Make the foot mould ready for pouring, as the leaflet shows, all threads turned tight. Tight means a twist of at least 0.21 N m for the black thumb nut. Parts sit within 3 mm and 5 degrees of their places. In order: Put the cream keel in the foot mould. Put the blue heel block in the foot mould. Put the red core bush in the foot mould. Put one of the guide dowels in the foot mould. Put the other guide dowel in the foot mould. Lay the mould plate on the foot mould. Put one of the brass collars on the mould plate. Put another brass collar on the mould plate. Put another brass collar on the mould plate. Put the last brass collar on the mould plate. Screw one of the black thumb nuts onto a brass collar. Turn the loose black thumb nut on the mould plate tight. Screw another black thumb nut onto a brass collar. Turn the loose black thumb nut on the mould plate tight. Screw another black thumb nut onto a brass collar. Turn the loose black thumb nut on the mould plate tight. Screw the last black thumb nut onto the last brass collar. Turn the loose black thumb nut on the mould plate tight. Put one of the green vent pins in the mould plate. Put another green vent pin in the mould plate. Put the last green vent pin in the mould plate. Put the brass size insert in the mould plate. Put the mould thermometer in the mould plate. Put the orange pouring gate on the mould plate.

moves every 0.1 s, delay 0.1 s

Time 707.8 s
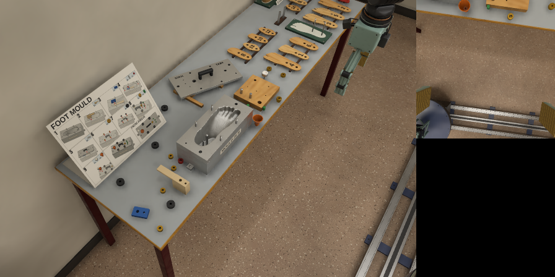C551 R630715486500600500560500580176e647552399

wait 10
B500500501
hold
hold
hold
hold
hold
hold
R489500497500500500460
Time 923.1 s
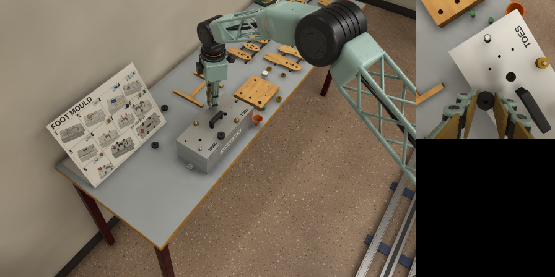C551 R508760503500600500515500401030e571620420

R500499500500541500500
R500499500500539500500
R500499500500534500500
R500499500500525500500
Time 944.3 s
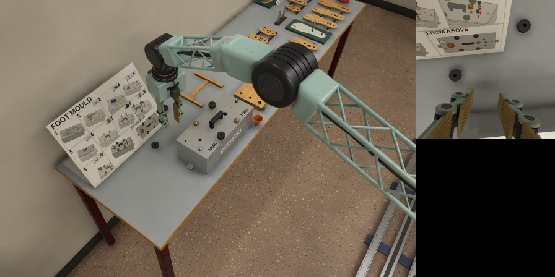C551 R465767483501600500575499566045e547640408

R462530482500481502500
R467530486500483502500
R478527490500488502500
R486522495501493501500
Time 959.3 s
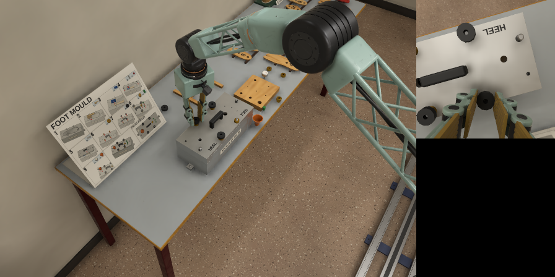C551 R491759481500600500413500451030e561614407

R500500500500532500500
R500500500500541500500
R500500500500542500500
R500500500500542500500
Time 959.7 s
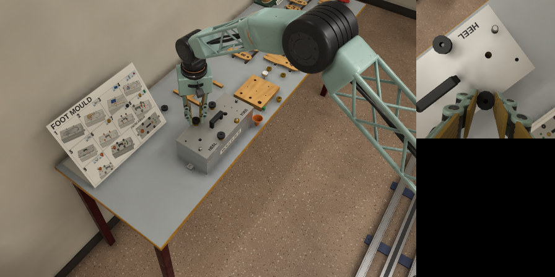C551 R491759481500600500400500495030e561614407

R500500500500543500500
R500500500500543500500
R500500500500542500500
R500500500500542500500
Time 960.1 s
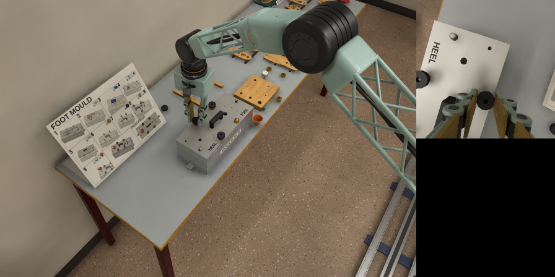C551 R491759481500600500415500553030e561614408

R500500500500543500500
R500500500500543500500
R500500500500543500500
R500500500500543500500
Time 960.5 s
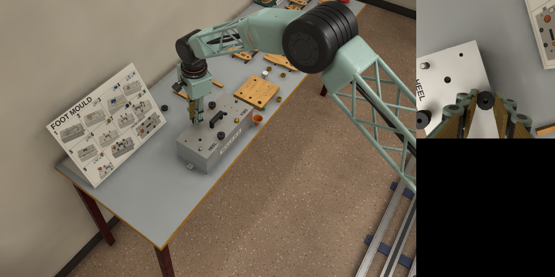C551 R491760481500600500461500592030e561614408

R500500500500543500500
R500500500500542500500
R500500500500542500500
R500500500500543500500
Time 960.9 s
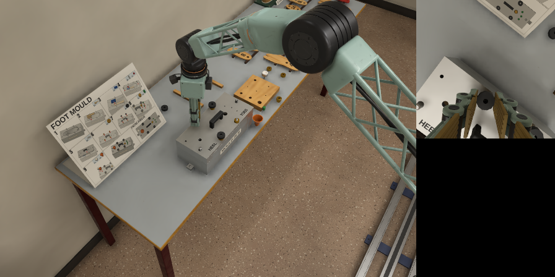C551 R491760481500600500520500598030e561614408

R500500500500543500500
R500500500500543500500
R500500500500542500500
R500500500500542500500
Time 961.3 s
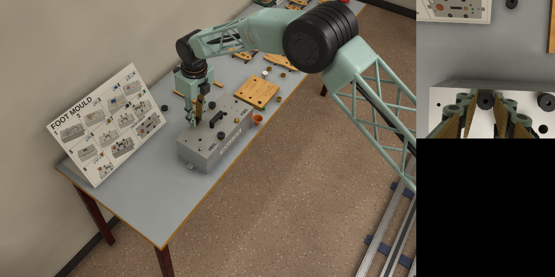C551 R491760481500600500573500568030e561614408

R500500500500543500500
R500500500500543500500
R500500500500543500500
R500500500500542500500
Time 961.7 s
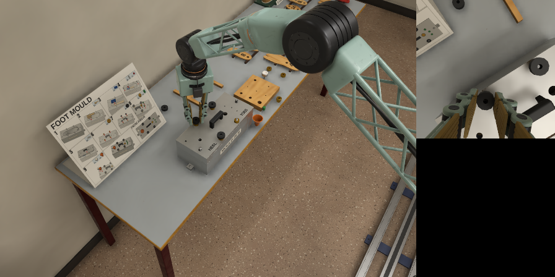C551 R491760481500600500598500522030e561614408

R500500500500542500500
R500500500500543500500
R500500500500543500500
R500500500500543500500
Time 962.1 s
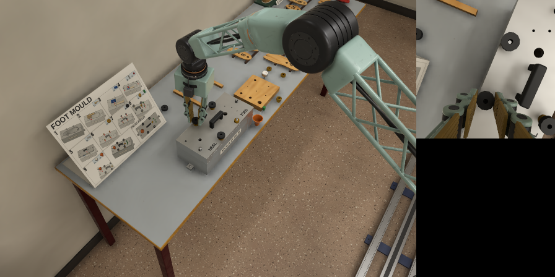C551 R491760481500600500589500455030e561614408

R500500500500543500500
R500500500500543500500
R500500500500542500500
R500500500500542500500
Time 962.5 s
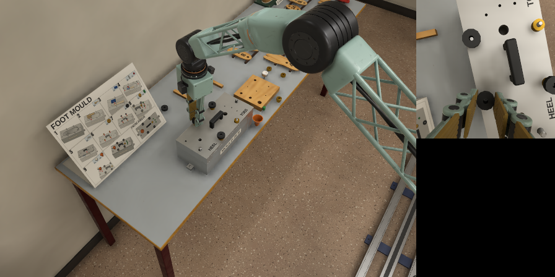C551 R492760481500600500547500412030e561614407

R500500500500543500500
R500500500500543500500
R500500500500541500500
R500500500500539500500
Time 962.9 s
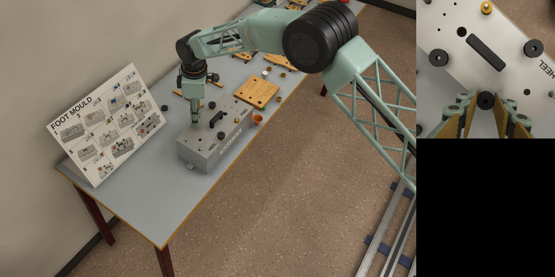C551 R491760481500600500488500401030e561614407

R500500500500534500500
R500500500500526500500
R500500500500516500510
R500500500500507500509
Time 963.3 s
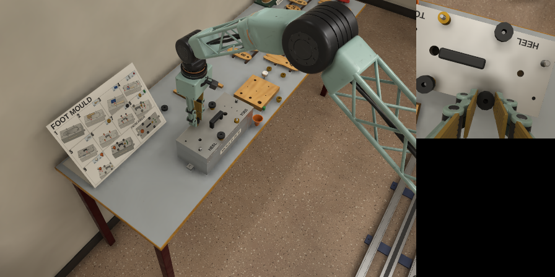C551 R491760481500600500450500414030e561614407

hold
hold
hold
hold
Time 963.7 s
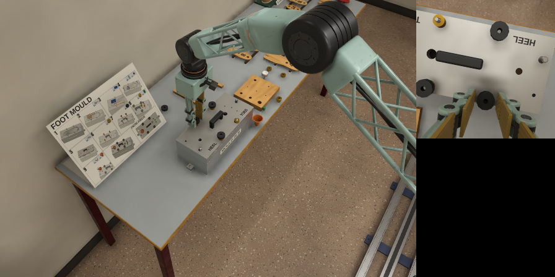C551 R491760481500600500444500417039e561614407

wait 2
R500500500500483500500
R500500500500466500500
R500500500500458500500
R500500500500458500500
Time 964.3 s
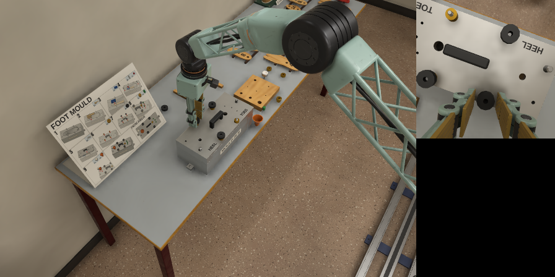C551 R491760481500600500465500406039e561614407

R500500500500457500500
R500500500500457500500
R500500500500457500500
R500501500500457500500
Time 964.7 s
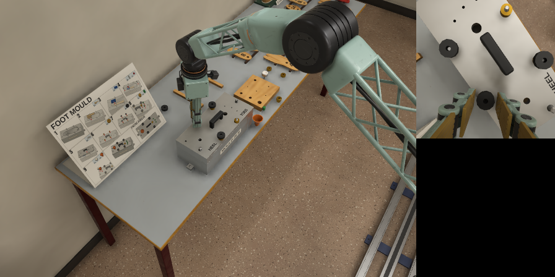C551 R491760481500600500517500401039e561614407

R500501500500457500500
R500500500500458500500
R500500500500458500500
R500500500500457500500
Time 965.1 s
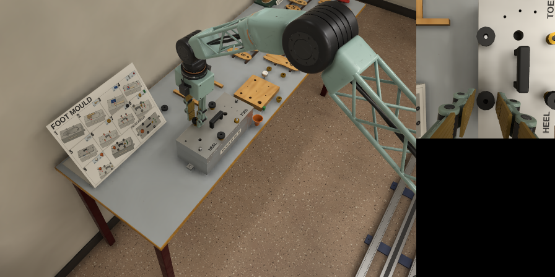C551 R491760481500600500576500435039e561614407

R500500500500457499500
R500500500500458499500
R500500500500458500500
R500500500500457500500
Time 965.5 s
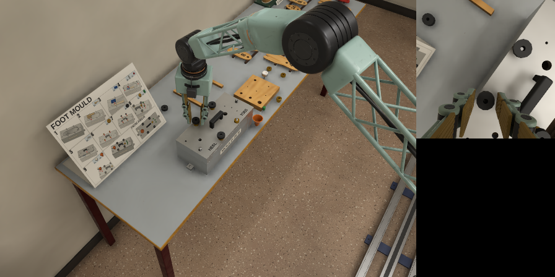C551 R491760481500600500600500490039e561614407

R500499500500457500500
R500500500500457500500
R500501500500458500500
R500500500500458500500
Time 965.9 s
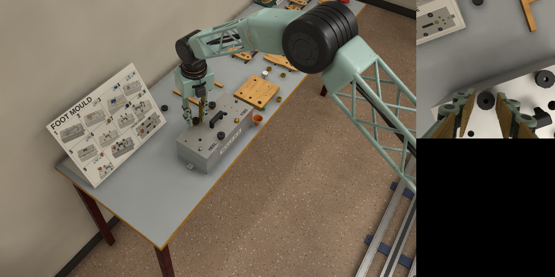C551 R491760481500600500587500549039e561614407

R500500500500457500500
R500500500500457500500
R500500500500457500500
R500500500500458500500
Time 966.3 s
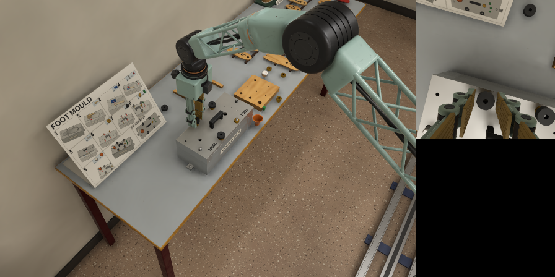C551 R491760481500600500543500590039e561614408

R500500500500458500500
R500500500500457500500
R500500500500457500500
R500500500500457500500
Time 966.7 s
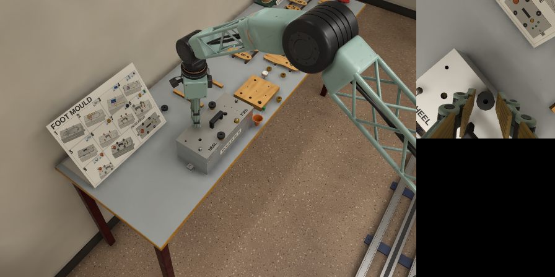C551 R491760481500600500483500599039e561614408

R500500500500458500500
R500500500500458500500
R500500500500457500500
R500500500500457500500
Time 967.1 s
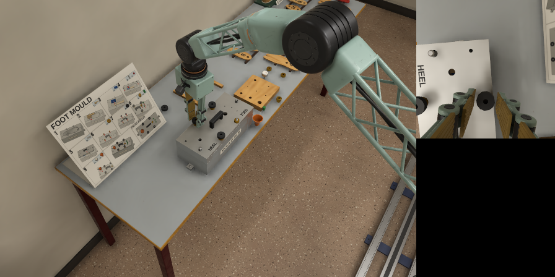C551 R491760481500600500430500571039e561614408

R500500500500458500500
R500500500500458500500
R500500500500457500500
R500500500500458500500
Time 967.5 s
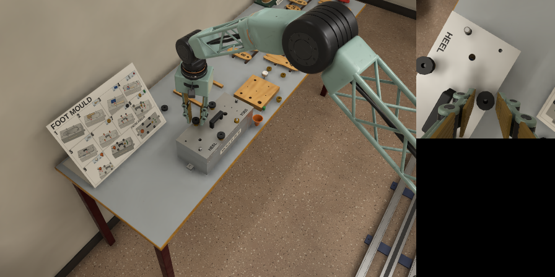C551 R491760481500600500402500518039e561614408

R500500500500461500500
R500500500500466500500
R500500500500479500500
R500500500500492500500
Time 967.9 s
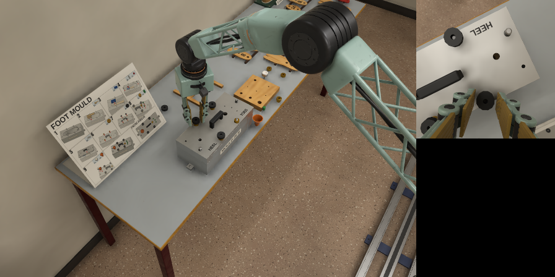C551 R491760481500600500407500463039e561614408

hold
hold
R500500500500500500481
hold
hold
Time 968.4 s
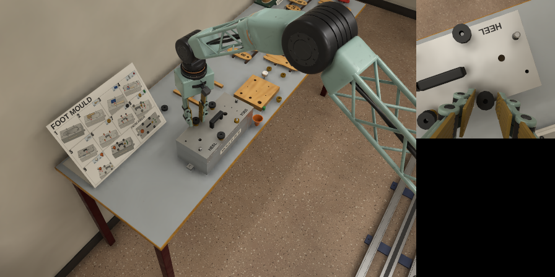C551 R491760481500600500410500456039e561614408

hold
hold
hold
R500500500500503500500
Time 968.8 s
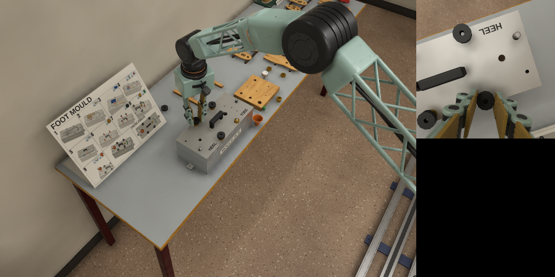C551 R491760481500600500410500456030e561614408

R500500500500517500500
R500500500500532500500
R500500500500540500500
R500500500500542500500
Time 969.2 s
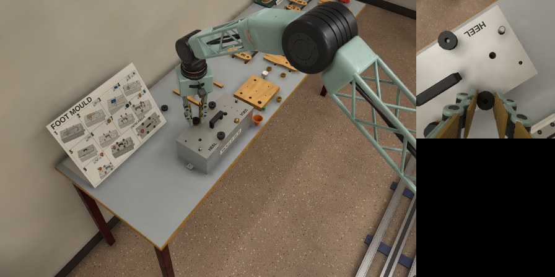C551 R491760481500600500403500478030e561614408

R500500500500542500500
R500500500500542500500
R500500500500542500500
R500500500500542500500
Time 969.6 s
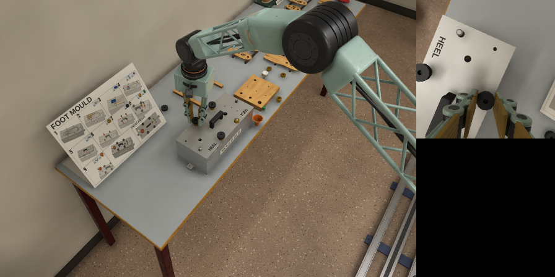C551 R491760481500600500407500536030e561614408

R500500500500542500500
R500500500500542500500
R500500500500542500500
R500500500500543500500
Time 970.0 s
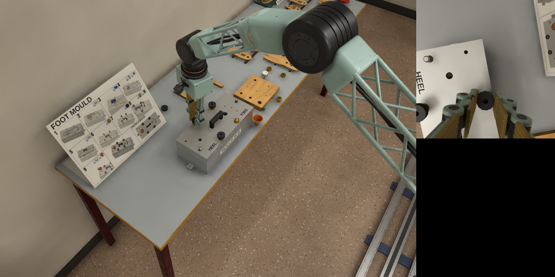C551 R491760481500600500450500587030e561614408

R500500500500543500500
R500500500500542500500
R500500500500542500500
R500500500500542500500
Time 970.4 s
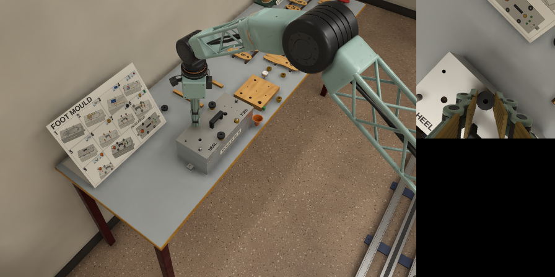C551 R492760481500600500509500600030e561614408

R500500500500542500500
R500500500500542500500
R500500500500542500500
R500500500500542500500
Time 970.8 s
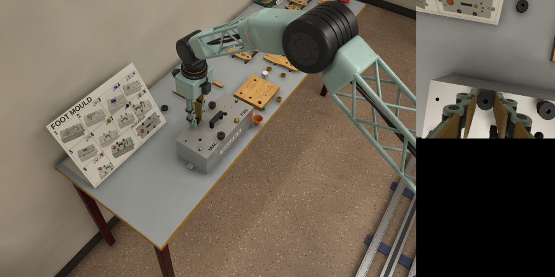C551 R492760481500600500564500577030e561614408

R500500500500543500500
R500500500500543500500
R500500500500542500500
R500500500500542500500
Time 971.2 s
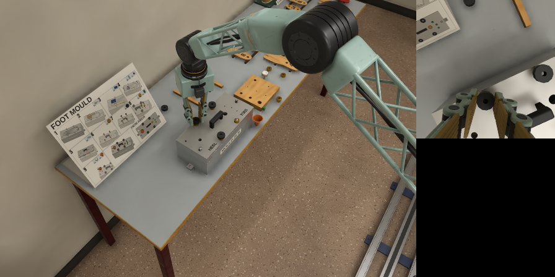C551 R491760481500600500596500526030e561614408

R500500500500542500500
R500500500500542500500
R500500500500542500500
R500500500500542500500
